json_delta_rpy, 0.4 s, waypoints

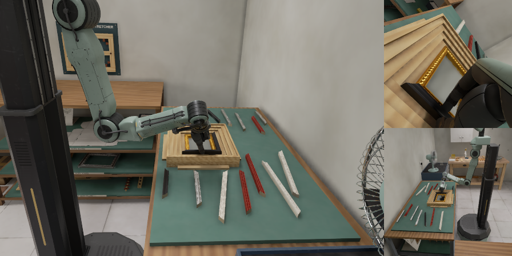R 517 65 61, 26 6 -96, -4 100 5, 4, tips 20 40 148, 21 72 150, 8 54 75, -13 52 68. Base. Camera 404 -972 614, 6 91 -40, 100 -5 4

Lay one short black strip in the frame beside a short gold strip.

{"arm": {"position": {"x": 0.4, "y": -0.3, "z": -0.9}, "grip": 0.05, "thumb": {"thumb_x": -0.4, "thumb_y": -2.0, "thumb_z": 0.0}, "index": {"index_x": -0.2, "index_y": 1.3, "index_z": -0.7}, "middle": {"middle_x": 0.0, "middle_y": 0.0, "middle_z": -0.1}, "ring": {"ring_x": 0.0, "ring_y": 0.1, "ring_z": 0.0}}}
